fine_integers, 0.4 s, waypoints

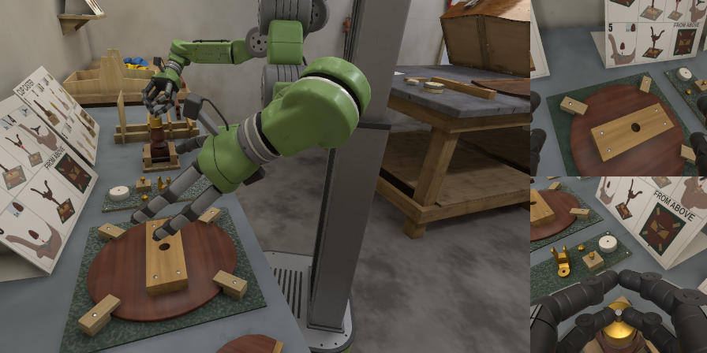R 515 -52 198, 11 81 -58, 99 -13 0, 0, tips 18 -7 146, 18 7 146, -18 10 146, -18 -11 146. L 209 493 252, 80 -13 -58, -1 -98 21, 126, tips 18 74 147, 18 -74 147, -18 -74 147, -18 74 147. Base. Camera 27 859 484, 11 -87 -48, -99 -15 4
51506,-5229,19771,-17726,-15502,-9214,0,1842,-672,14595,1842,725,14573,-1842,991,14597,-1842,-1078,14619,20876,49276,25236,26298,1355,13220,12610,1843,7400,14657,1842,-7407,14654,-1842,-7407,14654,-1842,7408,14654,0,0,0

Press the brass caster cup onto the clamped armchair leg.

51517,-5214,19782,-17726,-15503,-9217,3117,1842,-2372,14695,1842,2325,14673,-1842,2417,14664,-1842,-2378,14719,20866,49276,25207,26286,1356,13232,12610,1843,7400,14657,1842,-7408,14653,-1842,-7408,14654,-1842,7407,14654,12,7,-1
